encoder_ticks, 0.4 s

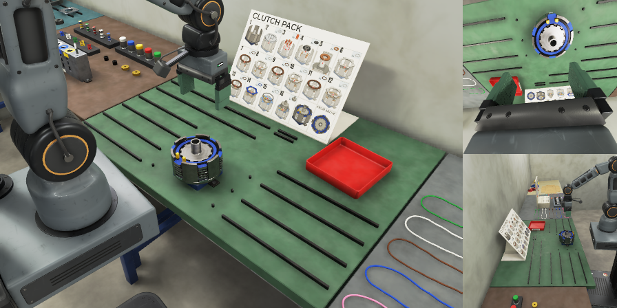R joints 0 -2 125 1 56 -11, 389 2 260, 1 1 -100, -19 98 1, 94. Torso joints 577. Base. Camera -60 -631 703, 50 60 -62, 77 -64 -1
2048,2031,3473,2058,2686,1918,94,577,0,0,2048

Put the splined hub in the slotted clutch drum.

2052,2026,3466,2056,2698,1915,94,577,0,0,2048
